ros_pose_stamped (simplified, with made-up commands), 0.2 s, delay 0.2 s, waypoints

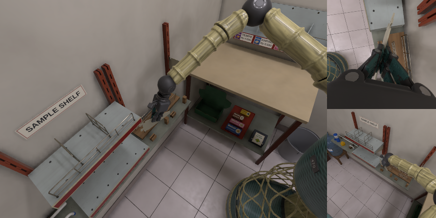R 858 -138 186, 25 24 -94, 68 -73 0, 3. Base. Camera 617 352 951, 22 -58 -79, -96 -29 -6
pose: {position: {x: 0.8584, y: -0.1381, z: 0.1859}, orientation: {x: -0.916, y: -0.359, z: -0.165, w: 0.065}}
gripper: {position: 0.0027}
base: {forward: 0.0000, left: 0.0000, turn_left: 0.000}

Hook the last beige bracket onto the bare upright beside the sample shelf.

pose: {position: {x: 0.8647, y: -0.1216, z: 0.2242}, orientation: {x: -0.960, y: -0.217, z: -0.172, w: 0.041}}
gripper: {position: 0.0000}
base: {forward: -0.0004, left: 0.0000, turn_left: 0.000}
